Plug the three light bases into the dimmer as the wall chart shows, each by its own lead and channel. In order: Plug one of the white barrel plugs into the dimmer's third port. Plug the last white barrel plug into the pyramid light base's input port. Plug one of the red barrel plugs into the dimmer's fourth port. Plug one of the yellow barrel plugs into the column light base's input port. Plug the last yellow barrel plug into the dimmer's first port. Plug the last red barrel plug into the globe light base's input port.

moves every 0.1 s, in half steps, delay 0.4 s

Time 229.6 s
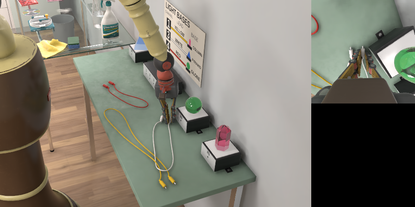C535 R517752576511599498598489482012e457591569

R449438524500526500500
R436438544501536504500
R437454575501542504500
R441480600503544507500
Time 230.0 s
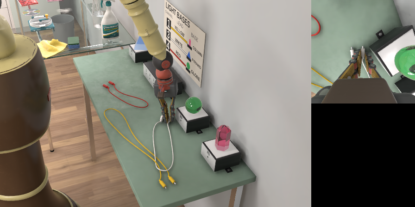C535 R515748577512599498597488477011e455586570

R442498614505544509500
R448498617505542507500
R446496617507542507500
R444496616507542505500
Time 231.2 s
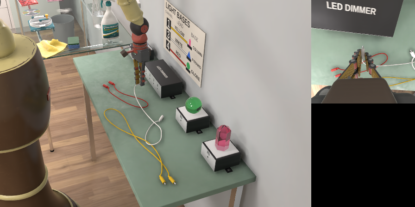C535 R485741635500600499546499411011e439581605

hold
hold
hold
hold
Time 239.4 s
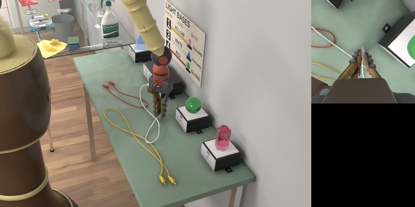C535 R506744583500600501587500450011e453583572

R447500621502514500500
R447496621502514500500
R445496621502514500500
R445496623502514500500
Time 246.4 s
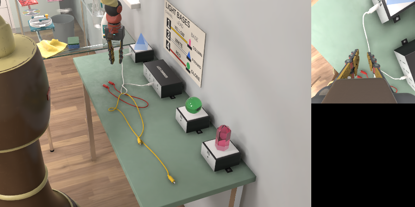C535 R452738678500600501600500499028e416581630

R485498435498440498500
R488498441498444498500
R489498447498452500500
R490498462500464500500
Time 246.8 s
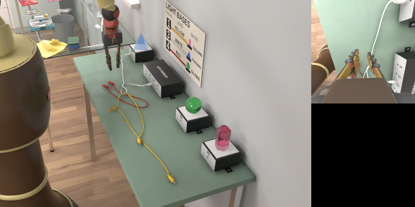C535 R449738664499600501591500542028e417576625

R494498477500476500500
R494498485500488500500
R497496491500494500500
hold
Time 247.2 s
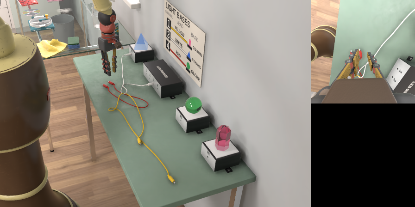C535 R447738654500600500571500571028e418573621

hold
hold
R504516490
R509534485
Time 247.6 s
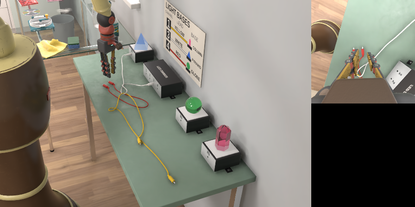C535 R446739652500600500566500575028e418573620

R509546481500498500500
R508542487
R504538490
R501530496
R498516498
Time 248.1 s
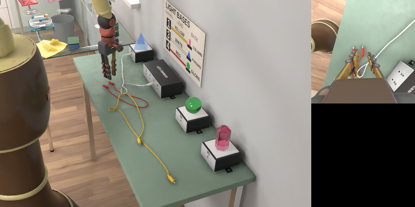C535 R448744650500600500566500575028e421578620

hold
R496498497500500500472
hold
hold
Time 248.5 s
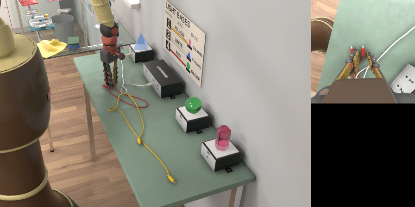C535 R449752649500600500565500576028e422584621

hold
hold
hold
hold
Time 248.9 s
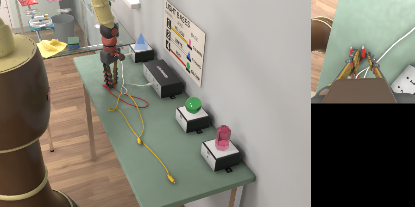C535 R449752649500600500565501576025e422584621

hold
hold
hold
hold
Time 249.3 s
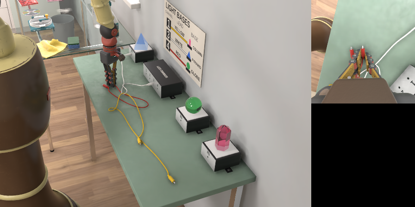C535 R449752649500600500565500576011e422584621

R500492498
R507474493500508500500
R514452488500518500500
R526436478500534500500
R535436471500548500500
R541456470500556500500
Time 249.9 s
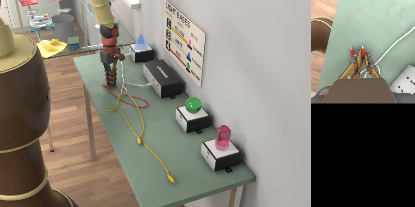C535 R449750649500600500567500574011e422583621

R541482470500560500500
R541498470498562500500
R541498470500562500500
R541496470500562500500
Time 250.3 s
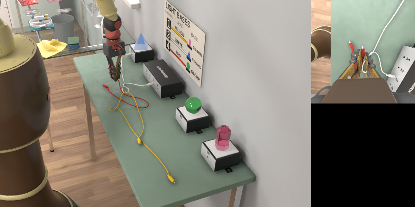C535 R456739644500600501586500550011e424573614

R540494468500562500500
R540496468500562500500
R540496468500562498500
R539498470500562500500
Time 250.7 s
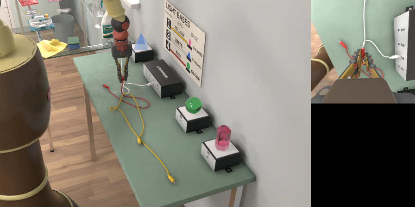C535 R465739639500600500600500508011e430574610

R541496470500562500500
R541496470500562500500
R540496468500562498500
R538496470500562500500
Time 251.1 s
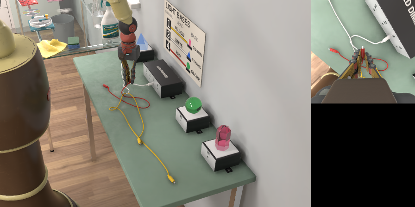C535 R474739632500600500593500463011e434576605

R539498472500560500500
R539508482500550500500
R538520490500540498500
R532526501498528498500
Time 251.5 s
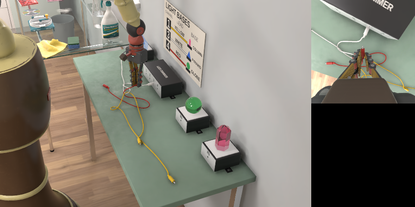C535 R482739626500600500568500427011e439577600

R524524504500518498500
R513514504500510498500
R506504501
hold
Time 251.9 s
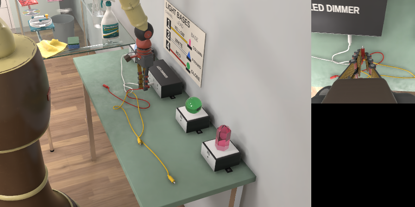C535 R491743624500600500543500410011e443583599

R498498498
hold
hold
hold
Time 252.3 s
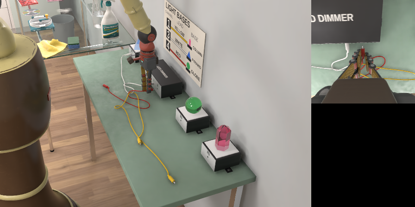C535 R493746625500600500539500408011e444586599

R508496503
R517496509500502500500
R519496509
R515498507
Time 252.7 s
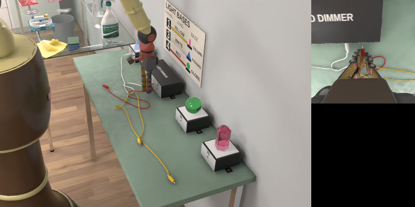C535 R493746625500600500539500408011e444586599

R513496504
R515494505
R517496505
R521496508502500498500
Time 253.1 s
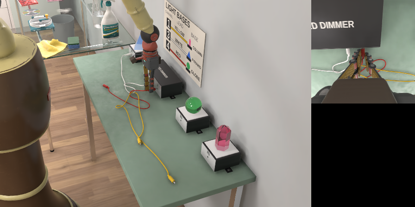C535 R496746627500600499538499407011e445588600

hold
hold
hold
R504496501
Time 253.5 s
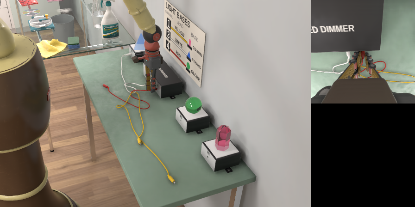C535 R498746628499600499538500407011e446590600

R496496497
hold
R496494497
hold
hold
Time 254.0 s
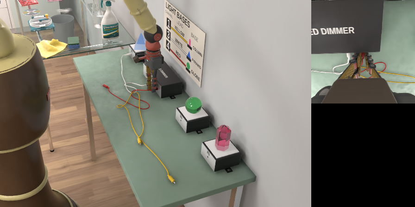C535 R498746628499600500538500407011e446590600

R496494497500500500517
hold
hold
hold
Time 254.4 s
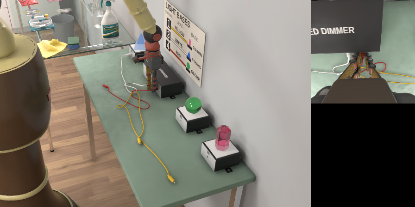C535 R498746628500600500538500407011e446589600

hold
R498498498
hold
hold
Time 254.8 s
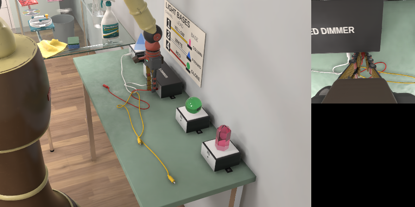C535 R498746628500600500538500407017e446589600

hold
hold
R486476486500506500500
R477456470500514500500
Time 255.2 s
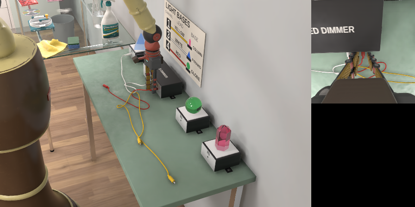C535 R498746628500600500538500407028e446589600

R480448438500524498500
R488456405500532500500
R504474381500536502500
R517490371500536502500
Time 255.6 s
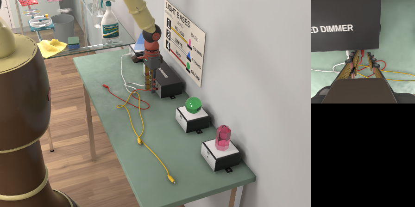C535 R496742625500600500534500406028e445584598

R522502366500536500500
R524500366500538500500
R522496366498538500500
R522496366498536500500
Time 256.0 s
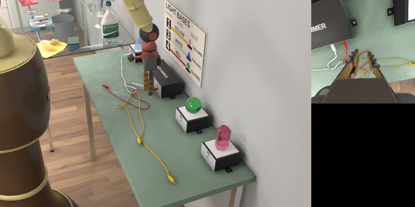C535 R496737603500600500510500401028e446576584

R522498366498536500500
R524498366498538500500
R524498366498538500500
R524498366498536500500
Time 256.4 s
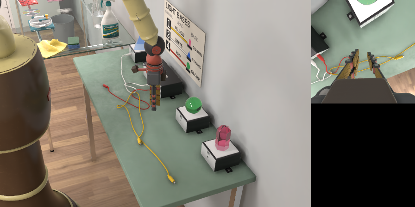C535 R501737576500600501483501401028e451575567

R522498366498536500500
R524498366498538500500
R522498366498538500500
R524498366498536500500
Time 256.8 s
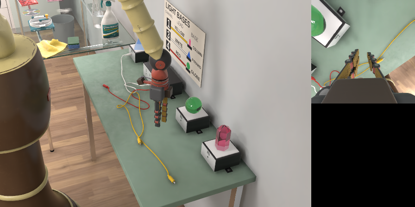C535 R506738548500600501458501409028e453577549

R522498368498536500500
R524498370498536500500
R522496378498534500500
R518498392498530500500
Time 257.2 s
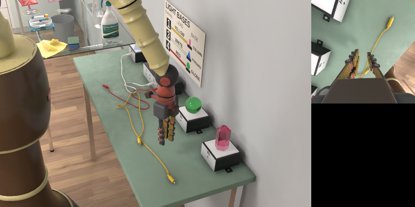C535 R512738521500600501435500424028e454581532

R511496421498522500500
R506496450498516498500
R504496474
R502496490498504500500
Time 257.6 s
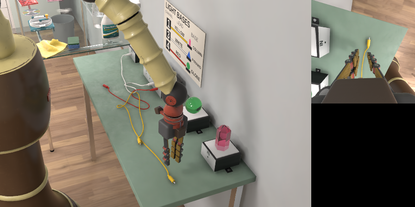C535 R516738495499600501419500442028e453587517

hold
R500496500
hold
hold
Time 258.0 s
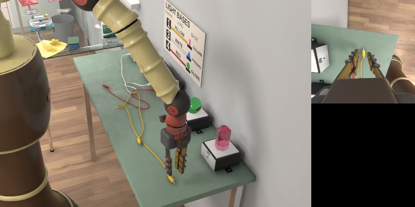C535 R518739488500600501414500448028e453590513

hold
hold
R497494504
R497494506
hold
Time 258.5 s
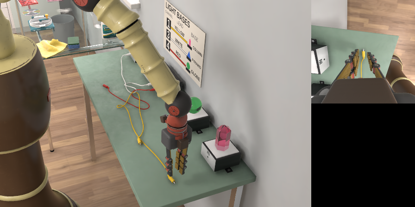C535 R518739487500600500414500449028e453590513

R497496504
hold
hold
R490514512
R482534523
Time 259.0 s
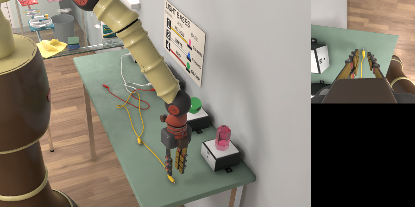C535 R518738488500600500414500449028e453589513

R479548527500498500500
R487544520
R490540512
R495532505
R498518502
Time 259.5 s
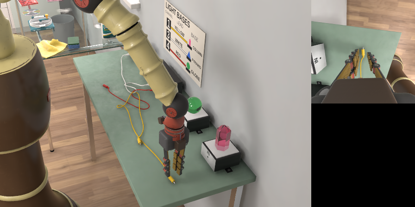C535 R515745491500600500414500448028e453593515

hold
R498498502500500498490
R498498502500500500472
hold
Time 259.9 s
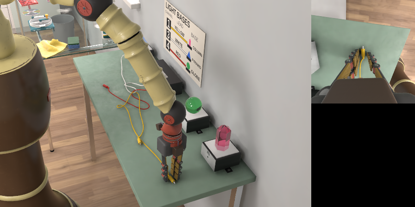C535 R514752493499600500415500448028e454598515

hold
hold
hold
hold
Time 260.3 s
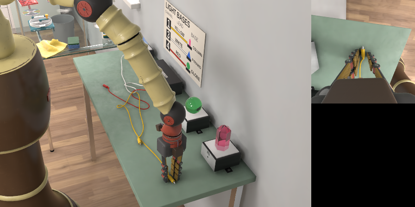C535 R514752492499600500415500448025e455599515

hold
hold
hold
hold
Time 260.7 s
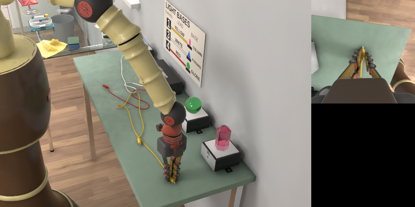C535 R515752493499600500415500448011e455599515

hold
R505472507500492498500
R514448514498480498500
R525430522498464500500
R526436527500450502500
R532456528500442502500
R530482525500438500500
